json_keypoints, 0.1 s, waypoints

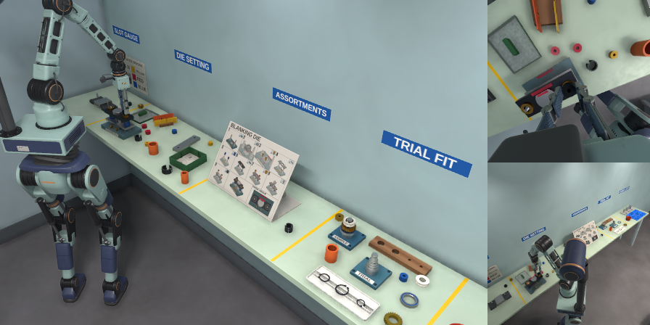R 362 -196 147, 0 0 -100, -77 -63 0, 31. Base. Camera -1578 -991 1089, 84 8 -53, 10 -100 0
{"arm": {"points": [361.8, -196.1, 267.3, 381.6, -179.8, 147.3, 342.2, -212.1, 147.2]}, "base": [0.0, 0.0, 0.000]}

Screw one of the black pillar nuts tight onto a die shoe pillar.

{"arm": {"points": [359.2, -195.4, 264.2, 369.1, -197.4, 144.2, 349.5, -193.3, 144.2]}, "base": [0.1, -1.0, 0.000]}
